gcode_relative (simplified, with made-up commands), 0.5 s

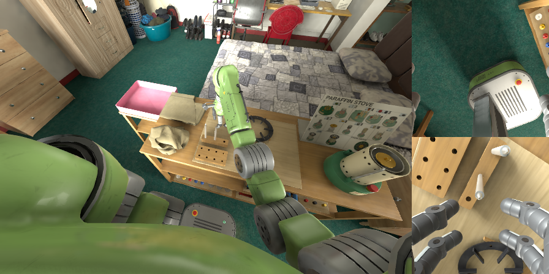R 552 66 220, -1 0 -100, 87 50 -1, 40, tips 19 -28 147, 18 28 147, -18 28 146, -18 -28 147. L 84 528 49, 0 0 -100, 87 -50 0, 126, tips 18 74 147, 18 -74 147, -18 -74 147, -18 74 147. Base. Camera 100 21 781, 51 14 -85, 26 -97 0

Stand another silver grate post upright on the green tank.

T1 G91 G1 X-0.2 Y1.2 Z-1.9 A0.0 B0.0 C0.0 S40.2
T2 G91 G1 X-0.3 Y-0.2 Z0.2
